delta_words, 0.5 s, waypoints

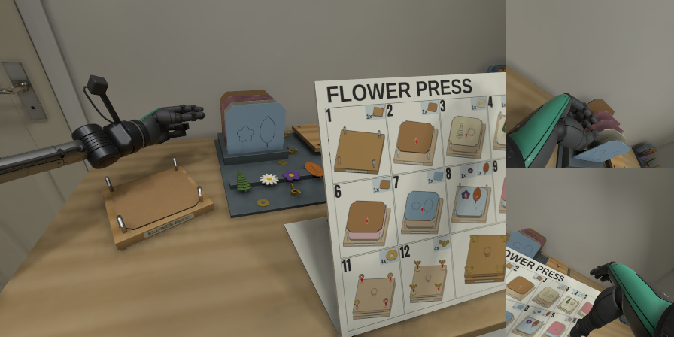R 337 -21 215, 0 90 43, -1 -43 90, 96, tips 15 -12 123, 21 106 124, 4 106 125, -13 107 122, -28 104 102. L -129 177 536, 95 -1 32, 32 -10 -94, 8, tips 15 -35 125, 23 -58 125, 6 -58 125, -10 -40 66, -21 -39 59. Base. Head -1 13. Camera 316, 0 52 85, 100 0 0

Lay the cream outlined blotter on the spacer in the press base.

R right 0 L right 40 down 32 away 19 tipaway 5 cw 2 tipleft 2t500499500i500500500m500500500r500500499l500500500
